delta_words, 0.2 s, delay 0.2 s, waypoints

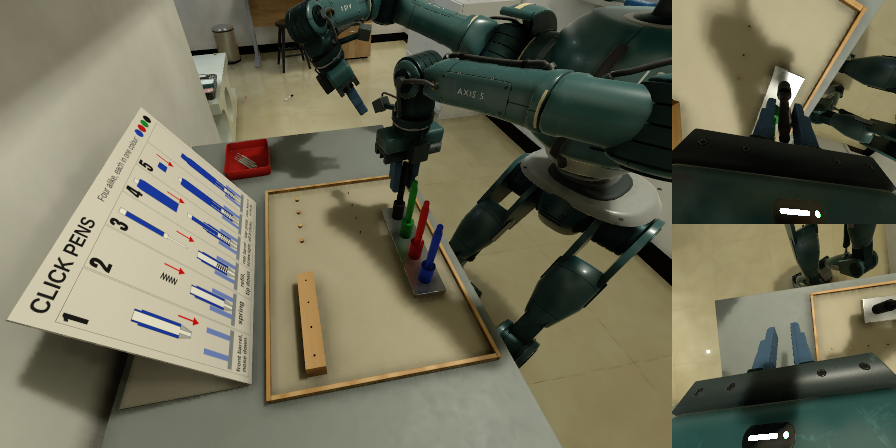R 44 324 699, 50 85 14, 25 1 -97, 20. L 120 391 492, 0 100 0, 94 0 33, 24. Base. Camera 503, -2 72 70, 100 3 0

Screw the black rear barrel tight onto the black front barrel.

R right 1 down 1 L right 0 cw 20 close 16
